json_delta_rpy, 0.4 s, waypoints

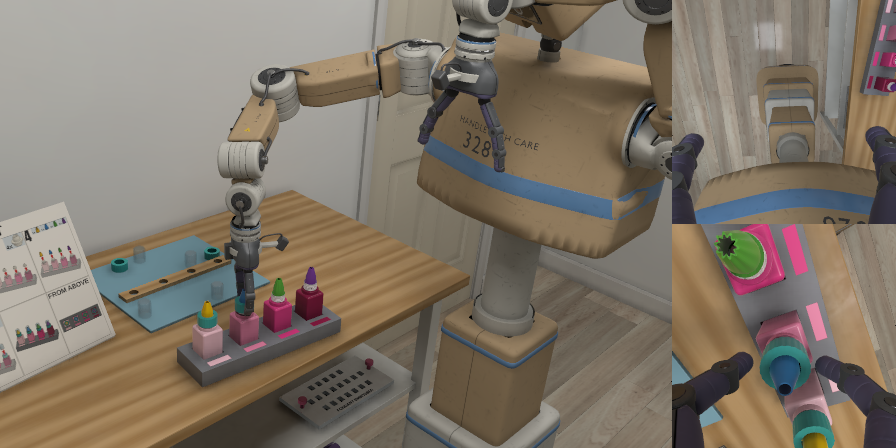R 397 -367 126, -1 0 -100, 48 88 0, 50, tips 0 -33 146, 0 33 146. L 283 19 550, 0 0 -100, 0 -100 0, 126, tips 0 75 146, 0 -74 147. Base. Camera 1281 675 973, -66 -61 -44, -70 71 7

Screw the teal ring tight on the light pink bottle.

{"right": {"position": {"x": 0.5, "y": -0.2, "z": -0.9}, "rotation": {"roll": 0.1, "pitch": 0.0, "yaw": 56.1}, "grip": 0.40, "thumb": {"thumb_x": 0.0, "thumb_y": 0.1, "thumb_z": 0.1}, "index": {"index_x": 0.0, "index_y": 0.4, "index_z": 0.0}}, "left": {"position": {"x": 0.0, "y": -0.2, "z": -0.1}}, "base": {"forward": 0.1, "left": 0.0, "turn_left": 0.0}}
